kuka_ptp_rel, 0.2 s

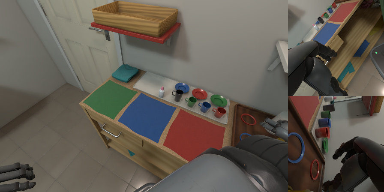R joints -51 3 73 118 104 -61 -107, 81 -655 106, 41 -62 -67, 91 33 24, 44, tips 20 10 124, 27 83 125, 6 57 95, -14 42 56. L joints -21 53 27 126 -82 95 117, 312 280 183, 1 0 -100, -17 99 0, 96, tips 17 13 122, 29 -106 123, 6 -107 125, -18 -107 121. Torso joints 611. Base. Head -28 48. Camera 120 -37 604, 59 -31 -74, -47 -88 0

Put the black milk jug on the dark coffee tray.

R: PTP_REL {A1 1.82, A2 2.17, A3 -2.14, A4 -0.36, A5 0.32, A6 -2.14, A7 -2.41}
R: GRIP(46.3)
R: SET_middle({middle_x 0.0, middle_y 3.4, middle_z 2.6})
L: PTP_REL {A1 0.05, A2 0.03, A3 -0.05, A4 0.00, A5 -0.01, A6 -0.01, A7 0.05}
